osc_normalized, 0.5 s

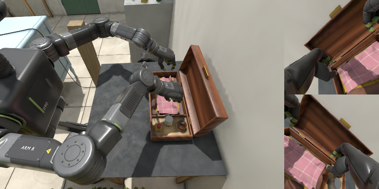R 648 13 123, 21 2 -98, 97 11 21, 14, tips 15 26 124, 15 67 125, 6 43 74, -10 40 66, -21 39 59. L 647 210 122, 21 -3 -98, -97 10 -21, 14, tips 15 -26 124, 15 -67 126, 6 -44 74, -10 -40 66, -22 -39 59. Base. Camera 518 -359 670, -2 59 -81, 100 -1 -4

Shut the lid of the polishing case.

[0.000, 0.001, 0.013, 0.000, 0.000, 0.000, 0.70, 0.000, 0.000, 0.000, 0.000, 0.000, 0.000, 0.000, 0.000, 0.000, 0.000, 0.000, 0.000, 0.000, 0.000, 0.000, -0.001, 0.002, 0.014, 0.000, 0.000, 0.000, 0.71, 0.000, 0.000, 0.000, 0.000, 0.000, 0.000, 0.000, 0.000, 0.000, 0.000, 0.000, 0.000, 0.000, 0.000, 0.000, 0.000, 0.000, 0.000]
